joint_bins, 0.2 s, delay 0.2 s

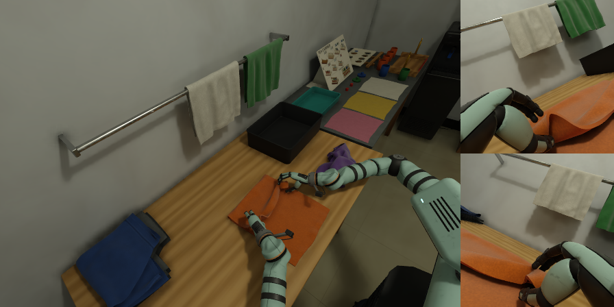R joints 79 62 -56 106 29 -46 103, 705 -101 817, 45 48 -76, 86 1 51, 34, tips 13 17 104, 18 63 105, 3 65 105. L joints 77 62 -53 107 31 -48 101, 704 109 820, 46 -46 -76, -86 0 -51, 32, tips 12 -17 104, 18 -62 106, 3 -62 105. Torso joints 71. Base. Camera 387 491 1644, 54 -50 -68, -73 -68 -9

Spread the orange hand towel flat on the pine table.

128 128 128 128 129 128 128 107 128 128 128 128 128 128 129 126 128 128 128 128 129 128 128 128 97 128 128 128 128 128 128 128 128 128 128 128 128 128
